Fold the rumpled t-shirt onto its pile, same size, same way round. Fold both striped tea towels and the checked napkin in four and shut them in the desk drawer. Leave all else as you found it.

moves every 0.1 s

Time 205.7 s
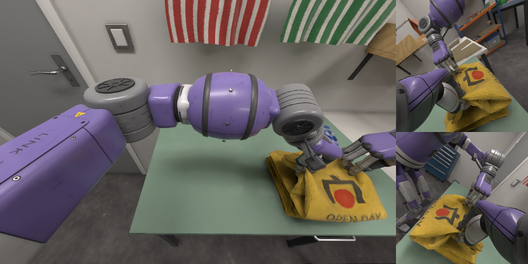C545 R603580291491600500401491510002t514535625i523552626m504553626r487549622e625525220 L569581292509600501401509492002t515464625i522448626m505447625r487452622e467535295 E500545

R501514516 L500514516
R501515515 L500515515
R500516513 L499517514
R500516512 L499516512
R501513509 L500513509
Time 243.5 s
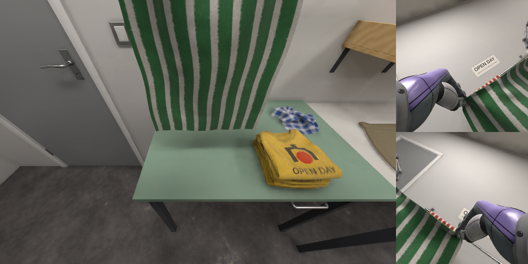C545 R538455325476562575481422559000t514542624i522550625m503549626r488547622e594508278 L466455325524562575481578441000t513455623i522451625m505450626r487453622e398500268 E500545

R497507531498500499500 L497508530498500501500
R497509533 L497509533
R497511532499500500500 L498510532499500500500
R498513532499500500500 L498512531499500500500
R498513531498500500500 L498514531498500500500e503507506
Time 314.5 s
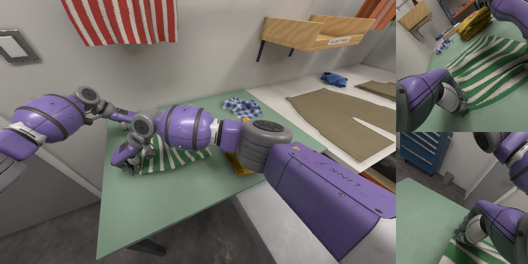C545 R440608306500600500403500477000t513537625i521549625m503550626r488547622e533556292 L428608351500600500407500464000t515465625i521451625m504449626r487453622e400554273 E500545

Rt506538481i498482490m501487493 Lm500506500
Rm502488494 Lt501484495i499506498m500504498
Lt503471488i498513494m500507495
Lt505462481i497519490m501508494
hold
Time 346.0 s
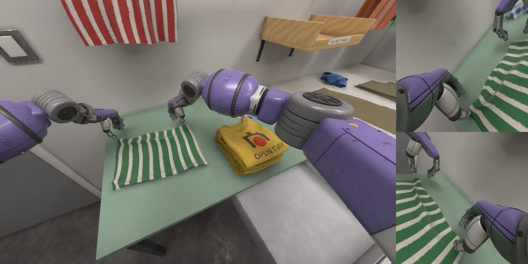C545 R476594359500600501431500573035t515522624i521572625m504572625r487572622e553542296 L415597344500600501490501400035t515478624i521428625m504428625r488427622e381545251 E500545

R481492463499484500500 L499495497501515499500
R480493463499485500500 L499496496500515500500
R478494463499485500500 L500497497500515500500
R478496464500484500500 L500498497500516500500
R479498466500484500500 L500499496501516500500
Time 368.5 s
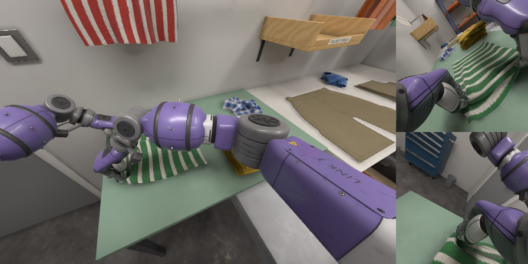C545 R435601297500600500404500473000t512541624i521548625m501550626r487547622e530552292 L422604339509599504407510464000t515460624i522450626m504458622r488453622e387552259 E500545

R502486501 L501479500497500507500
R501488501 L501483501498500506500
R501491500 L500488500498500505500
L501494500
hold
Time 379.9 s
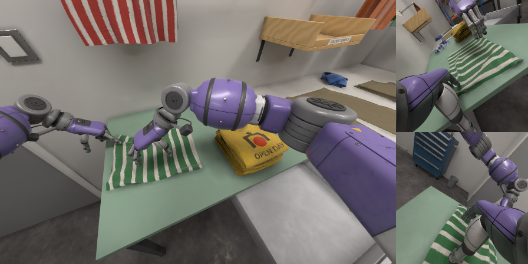C545 R463592308500600500404500471083t515498625i521596626m504596626r487596622e555544295 L404605331500600500407500464071t515512623i515395624m506457574r490460566e383549253 E500545

L501483501t500490501i500505501
L504474503t500491501
L510471505i500506501
L520474508t500497501i500506501m500500499
L529482512t499500500i500503500m500500499
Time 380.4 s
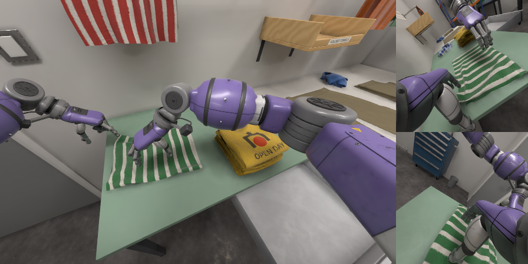C545 R463592308500600500404500471083t515498625i521596626m504596626r487596622e556544295 L408593333500600500407500464057t515502624i515403626m506457574r490460566e383545255 E500545

L534490513i500501500m500499500e508498515
L535493514t500501500m500500501e509498515
L534495513
L535497513
L535499514
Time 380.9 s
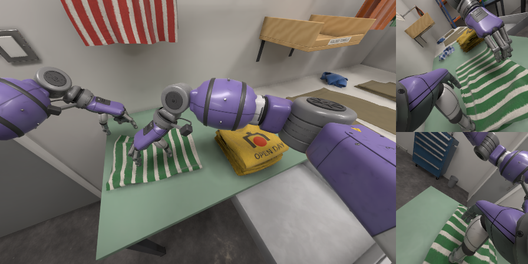C545 R463592308500600500404500471083t515498625i521596626m504596626r487596622e555544295 L424589340500600500407500464057t515502625i515404626m506456575r490460566e388546263 E500545

L535501514500501500500
L535502513
L535502512
L529502510501501499500
L520502508
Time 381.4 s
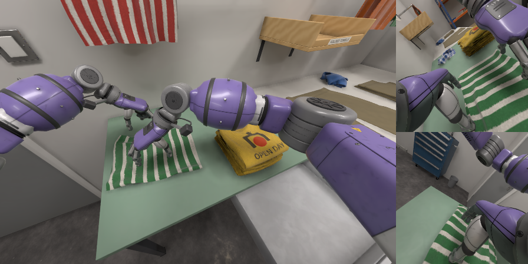C545 R463592308500600500404500471083t515498625i521596626m504596626r487596622e555544295 L444590347500600500406500465057t515502625i515404626m506456575r490460566e397548273 E500545

L510502504
hold
hold
hold
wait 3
Lt500502500i501497500m499499511r500501505
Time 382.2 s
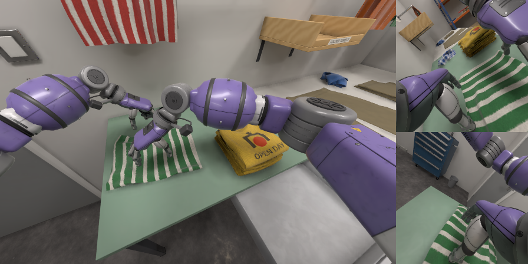C545 R463592308500600500404500471083t515498625i521596626m504596626r487596622e555544295 L447590348500600500406501465057t515502625i515404626m506457575r490460566e398548274 E500545

Lt500506499i504494499m499491531r499499524
Lt500508499i505492499m498463547r497473550
Lt500508499i505493499m499441538r497446550
Lm499447519r498436529
Li501499500m500472504r500463508
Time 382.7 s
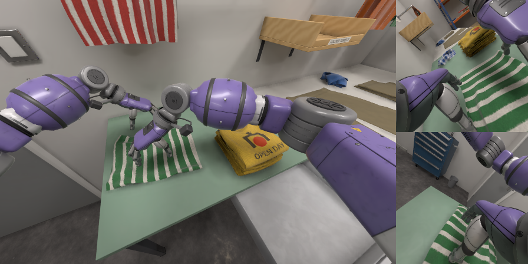C545 R463592308500600500404500471083t515498625i521596626m504596626r487596622e555544295 L447591348500600500406500465096t515512623i521395624m504404626r487413624e398548274 E500545

Lm500489499r501483498
Lr500492498
R500501500t500504500i500496500m500496500r500495500 L500501500t500495501i500506501m500504499r500502499
R499503499 L500503500t500489501i500512501m500511499r500510499
R499506499t500504500m500496500r500495500 L500506500500501500500t500485501i500515501m500512500r500512500
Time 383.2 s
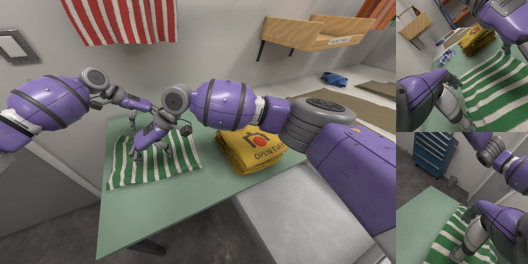C545 R463592307500600500404500471076t515501625i521592626m504592626r487592622e555545295 L447591348500600500406500466087t515505624i521404626m504402625r488404622e398549274 E500545

R498507498t500504500i500497500m500496500r500496500 L500509500t500488500i500510500m500512500r500510500e500500501
R498508498i500497500 L500510500500501500500t500490501m500503501r500505500
R497508498t500507500i500497500 L500510500500501500500t500498500i500501500m500501500r500502500
R497508498t500501500i500500499 L500511499t500496500i500502500m500501500r500501500
R497509498t500505500i500498500m500498499 L500510500500501500500t500501500i500501500m500503500
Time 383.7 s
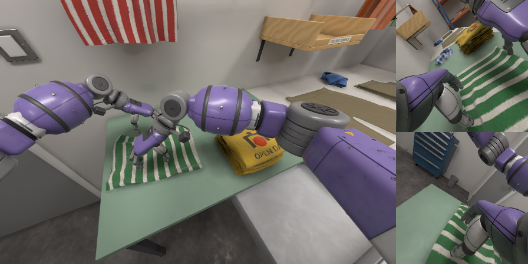C545 R462596306500600500404500471067t515507625i521589626m504589626r487589622e554547295 L447596348500600500405500467070t515494625i521411625m504408625r488410622e399550274 E500545

R498509498499499501500t500498500i500499500m500500499 L500510500500502500500t500501500
R498509497i500499500 L500510500
R498508498m500501500 L500510499500501499500
R497509498 L500510500
R497508498 L500509500500501500500
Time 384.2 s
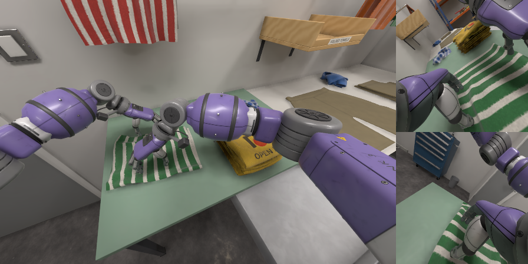C545 R460601305499600499405499470068t515506625i521588625m504589625r487589622e553550294 L447602348501600500405501469069t515495625i521412625m504411626r488411622e400552274 E500545

R498506498 L500507500500501500500
R500503499 L501505500
R500501500
hold
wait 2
R500502500 L499502499
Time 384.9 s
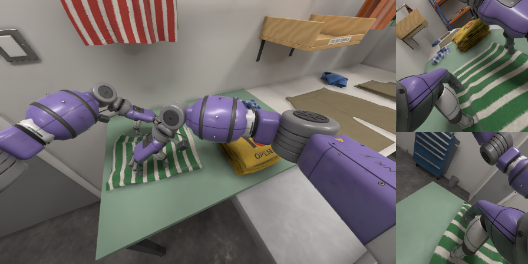C545 R460602305499600499405499470068t515505625i521588625m504589625r487589622e553551294 L447603348501600500405501470069t515495625i521412625m504411626r488411622e400553274 E500545

R500505500 L499504500
R500508500 L500506500
R500509500 L501507500
R500510500 L500509500
R500510500e500502499 L500509500
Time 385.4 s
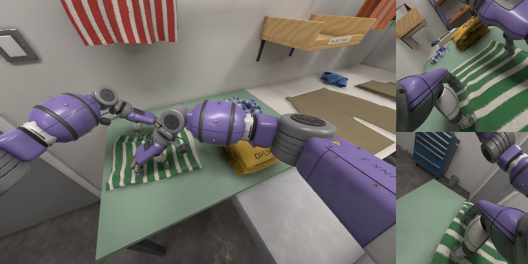C545 R460606305499600499405499470068t515505625i521588625m504589625r487589622e553553293 L447607348501600500405501470069t515495625i521412625m504411626r488411622e401555274 E500545

R500508500 L500507500
R500506500 L500504500
hold
L499503500
Lm499500500
hold
Rt500502499i500497500m500497500r500497500 Lt500498500i500503500m499503500r500503500
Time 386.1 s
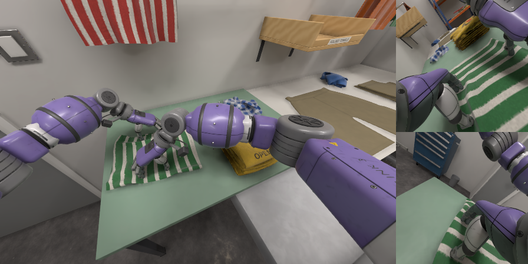C545 R460608305499600500405499470068t515505625i521588625m504589625r487589622e552554294 L447608348501600500405501470069t515495625i521412625m504411625r488411622e401555274 E500545

Rt500504500i500494500m500495500r500495500 Lt500496500i500505500m500505500r500505500
R500503500t500505500r500495500
Rt500506500i500495500m500495500r500495500 Lt500495500i500505500m500505500r500505500
Ri500495500m500495500r500495500 Li500505500m500505500r500505500
Ri500495500m500495500r500495500 Lt500495500i500505500m500505500r500505500
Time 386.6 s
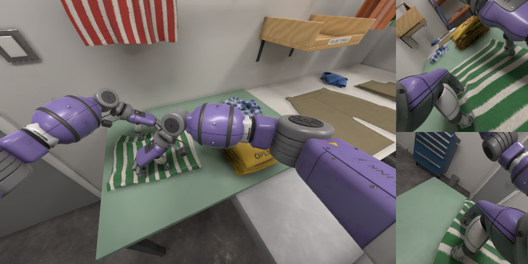C545 R460608305499600500405499470059t515507624i521581625m504583625r487581622e552554294 L447608348501600500405501470060t515493624i521419625m504417625r488418622e401555274 E500545

Rt500506500i500495500m500495500r500495500 Lt500495500i500505500m500505500r500505500
Rt500506500i500495500m500495500r500495500 Lt500495500i500505500m500505500r500505500
Rt500506500i500495500m500495500r500495500 L500503500500500499500t500495500i500505500m500505500r500505500
Rt501506500i500495500m500496500r500495500 Lt500494500i500505500m500505500r500505500
Rt501506500i500495500m500496500r500495500 Li500505500m500505500r500505500
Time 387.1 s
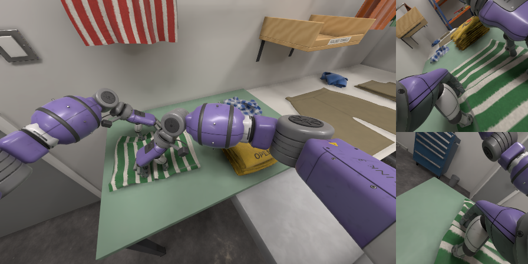C545 R460608305499600500405499470049t514511624i521575625m504577625r487573622e552554294 L447608348502600501405502470051t515491624i521427626m504423625r488426622e401555274 E500545

Rt501506500i500495500m500496500r500495500 Lt500494500i500505500m500505500r500505500
R501503501500500501500t500506500i500495500m500496500r500495500 Lt500494500i500505500m500505500r500505500
Rt500506500i500495500m500496500r500495500 Lt500494500i500506500m500505500r500505500
Ri500495500m500496500r500495500 Lt500493500i500506500m500505500r500505500
Rt500506500i500495500m500496500r500495500 L500503500500500499500i500506500m500505500r500505500
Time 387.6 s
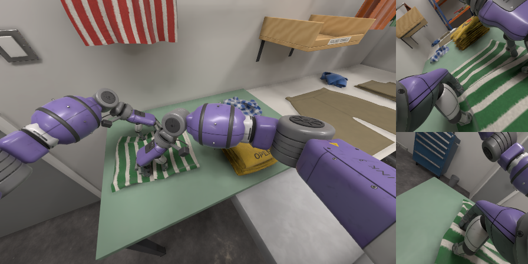C545 R460608305498600500405498470040t515515624i521569626m504571625r487566622e553554294 L447608348502600501405502470040t514487624i521434626m504430625r488434622e401555274 E500545

Ri500494500m500496500r500495500 Lt501493500i500506500m500505500r500505500
Rt500506500i500494500m500496500r500495500 Lt501493500i500507500m500505500r500505500
R500504500499500501500t500506500i500494499m500496500r500495500 L500504500500501499500t501493500i500507499m500505500r500505500
Rt500506500i500493499m500496500r500495500 L500504500500501498500t501493500i500507499m500505500r500505500
R501504500t500507500i500494500m500496500r500495500 L500504500500500498500t500492500i500507499m500505500r500505500
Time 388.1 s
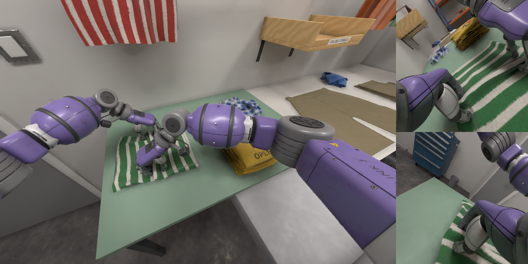C545 R460608305498600499405498470029t514518624i521560625m504564625r487558622e553554294 L446608348503600501404503471029t515484625i521444625m504438625r488441622e401556274 E500545

R500504500499500501500m500496500r500495500 L500504500t500497500m500505500r500505500
R500504500499500502500t501503500i500496500m500496500r500495500 L500504500500500498500i500504500m500505500r500505500
Ri500494500m500496501r500495500 Li500504500m500505500r500505500
R500504500499500502500i500494500m500496501r500495500 Li500504500m500505500r500505500
Ri500494500m500495500r500494500 Li500505499m500505500r500505500
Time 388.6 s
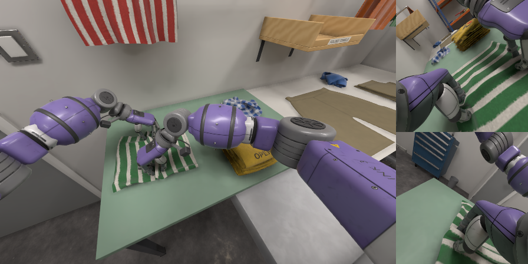C545 R460608305496600499405496470022t514519625i521553626m504558626r487551622e553555293 L446608348504600501405504470021t515484625i521450625m504445625r488449622e401556273 E500545

Ri500493499m500494500 Li500504499m500505500r500505500
Rm500494500 Lm500505500
Ri500496499m500494500 Lm500505500
Rm500494499 Lt501487499i499501500m500502499
Rt501507500m500498499 Lt502472494i499509496m501505497
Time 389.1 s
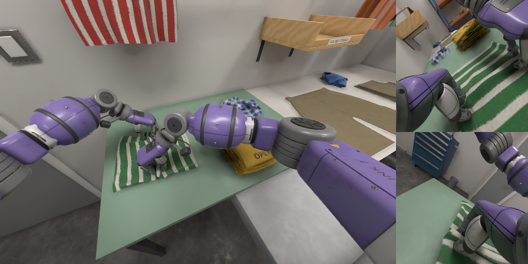C545 R460608305496600499405496470014t514519625i521547624m504549625r487547622e554555293 L446608348504600501405505470014t515480625i521453625m504451625r488453622e401556273 E500545

Rt502521496i499493497m500496497 Lt504460488i498517492m501508495
Rt503534490i498486493m501493496 Lt504462486i498519490m501511495
Rt504540485i498482490m501489495 Lm501511495
hold
L500505499500500500500t504465485i498518490
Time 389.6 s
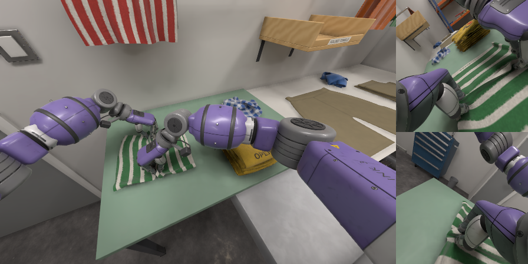C545 R460608305495600499405495470000t516531623i521545624m506546624r487547622e554555293 L447608348505600502405505470001t515470624i520455624m503454624r488453622e401556273 E500545

Rt503533486m500491495 Lt504465485
R500502500 L499503500
R500499500t503533486 L499501500
R500494500500500499500 L500497500499500501500
R500489500 L499491499499500502500
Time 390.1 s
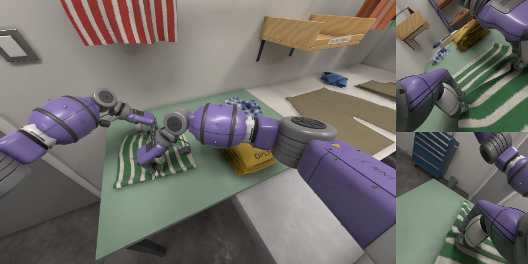C545 R460607305496600499405496470000t516533623i521547624m503545624r487547622e554554293 L447607348504600501405504470000t515468623i521453624m503454624r488453622e400556273 E500545

R500485499501500499500t503533486m502492496 L500486500
R500483499501500498500 L500483500500500501500
R500483500t503533485 L500483500500500502500
R499484500500500498500m500490494 L500484500499500502500
R500485500 L500485501499500502500e499489503
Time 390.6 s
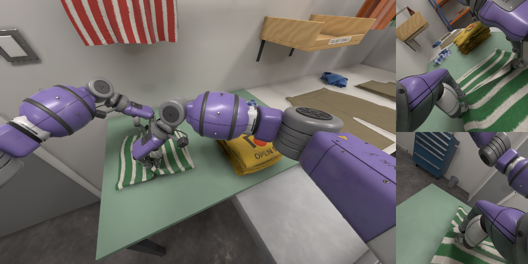C545 R460598305499600500405499470000t516533624i521547625m505546625r487547622e553549294 L447598348501600500405501470000t515468623i521453624m503454624r488453622e399552274 E500545

R500487500500500499500 L501488500
R500492500 L500492500
hold
Rm502491495
L500500500
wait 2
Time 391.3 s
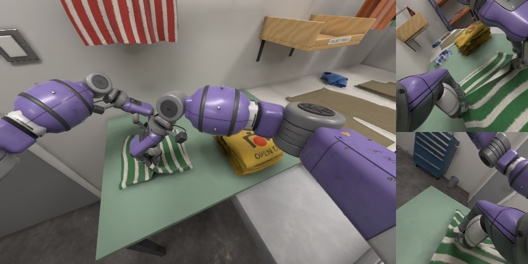C545 R460595305500600500405500470000t516533624i521547625m504545625r487547622e553547295 L447595348500600500405500470000t515468623i521453624m503454624r488453622e399549274 E500545

hold
R501495500e501493501 L500495500
R501489500 L500489500
R501482500 L500482500500499500500
R502479499 L499479499
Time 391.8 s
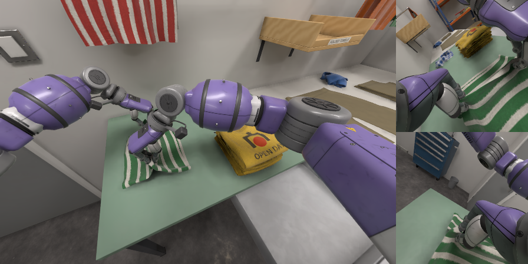C545 R460592305500600500405500470000t516533624i521547625m504545625r487547622e553544296 L447591348500600500405500470000t515468623i521453624m503454624r488453622e399548275 E500545

R502476499 L499476499500498500500
R502476499500500499500 L500476499
R501475500 L500475500500499500500
R501475500 L499475500500499500500
R502475499 L499476499500498500500
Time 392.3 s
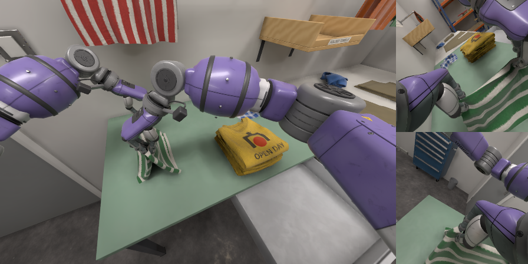C545 R461577305500600500405500470000t516533624i521547625m504546625r487547622e554538296 L446577347500600500406500467000t515468623i521453624m503454624r488453622e398543275 E500545

R502477499e502485501 L500477499
R501482500 L500481500
R501487500 L500486500500499500500
R501493500 L499493500
R500497500
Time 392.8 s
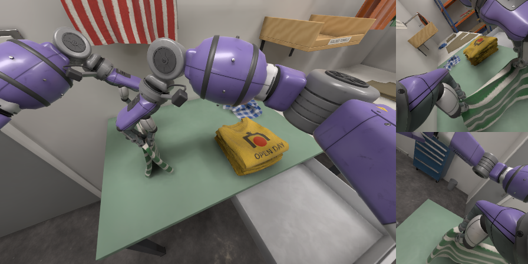C545 R462570305500600500405500470000t516533624i521547625m504546625r487547622e554533297 L446570347500600500406500465000t515468623i521453624m503454624r488453622e397540275 E500545

hold
hold
hold
hold
hold
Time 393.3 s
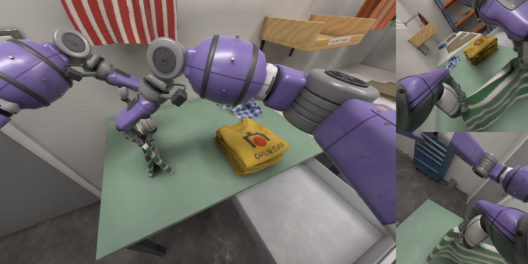C545 R462570305500600500405500470000t516533624i521547625m504546625r487547622e554533297 L446570347500600500406500465000t515468623i521453624m503454624r488453622e397540275 E500545

hold
hold
hold
hold
hold
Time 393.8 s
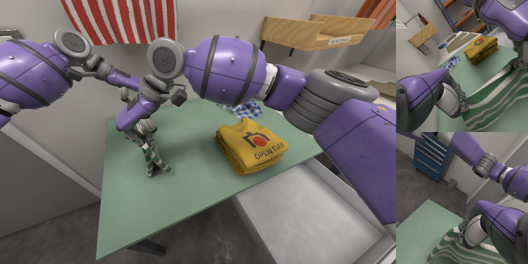C545 R462570305500600500405500470000t516533624i521547625m504546625r487547622e554533297 L446570347500600500406500465000t515468623i521453624m503454624r488453622e397540275 E500545

hold
hold
hold
hold
hold
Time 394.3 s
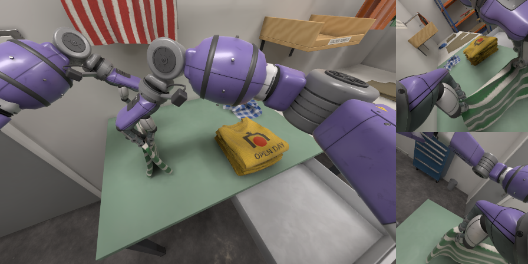C545 R462570305500600500405500470000t516533624i521547625m504546625r487547622e554533297 L446570347500600500406500465000t515468623i521453624m503454624r488453622e397540275 E500545

hold
hold
hold
hold
hold
hold
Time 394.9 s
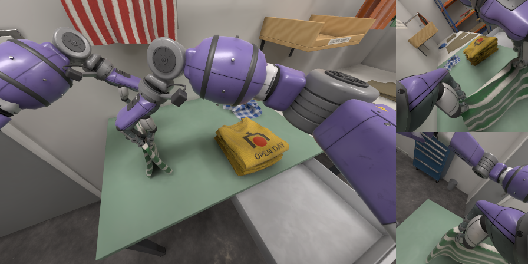C545 R462570305500600500405500470000t516533624i521547625m504546625r487547622e554533297 L446570347500600500406500465000t515468623i521453624m503454624r488453622e397540275 E500545

hold
hold
hold
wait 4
R501493499500501500500 L500493499
R502486498 L501486498
